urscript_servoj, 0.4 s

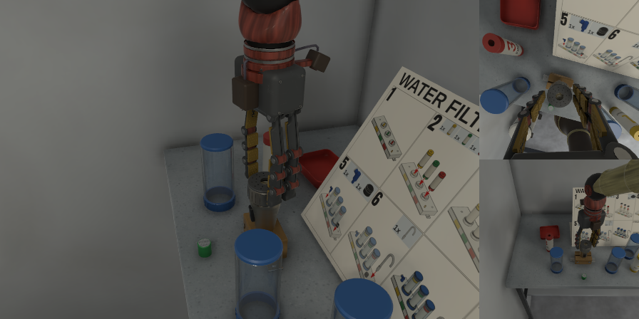R joints -12 29 40 59 0 52 -167, 709 142 133, 1 1 -100, -3 -100 -1, 63. Torso joints 260. Camera 397 -246 474, 48 70 -53, 82 -57 -1
servoj([-0.2033, 0.5049, 0.6903, 1.0228, 0.0066, 0.9117, -2.9073])
rq_move(134)
set_torso([0.260])

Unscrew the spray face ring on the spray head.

servoj([-0.2040, 0.5075, 0.6902, 1.0294, 0.0028, 0.9031, -2.4847])
